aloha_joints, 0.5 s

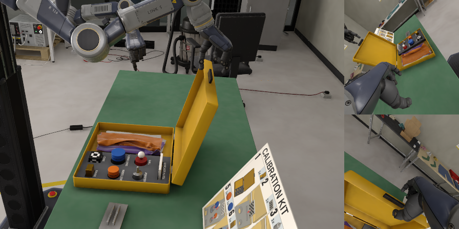R joints 8 66 -35 55 24 -83 18, 683 -129 385, -11 0 -99, 99 4 -11, 36, tips 15 12 125, 15 82 125, 6 44 75, -10 41 66, -22 39 59. L joints 101 33 -99 110 63 -79 -64, 364 218 233, 10 4 -99, -35 94 0, 46, tips 15 -5 124, 15 -89 125, 6 -43 74, -10 -41 66, -21 -39 59. Torso joints 794. Base. Camera 629 -1108 771, -6 86 -50, 99 10 6
[1.769, 0.569, -1.728, 1.914, 1.104, -1.386, -1.121, 0.48, 0.015, -0.005, 0.124, 0.015, -0.089, 0.125, 0.006, -0.043, 0.074, -0.010, -0.041, 0.066, -0.021, -0.039, 0.059, 0.146, 1.144, -0.605, 0.962, 0.420, -1.444, 0.322, 0.38, 0.015, 0.012, 0.125, 0.015, 0.082, 0.125, 0.006, 0.044, 0.075, -0.010, 0.041, 0.066, -0.022, 0.039, 0.059, 0.794, 0.000, 0.000, 0.000]

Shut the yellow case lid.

[1.769, 0.569, -1.728, 1.914, 1.104, -1.386, -1.121, 0.49, 0.015, -0.005, 0.124, 0.015, -0.089, 0.125, 0.006, -0.043, 0.074, -0.010, -0.041, 0.066, -0.021, -0.039, 0.059, 0.155, 1.103, -0.611, 0.984, 0.407, -1.424, 0.326, 0.38, 0.015, 0.011, 0.125, 0.015, 0.083, 0.125, 0.006, 0.044, 0.075, -0.010, 0.041, 0.065, -0.021, 0.039, 0.059, 0.794, 0.000, 0.000, 0.000]
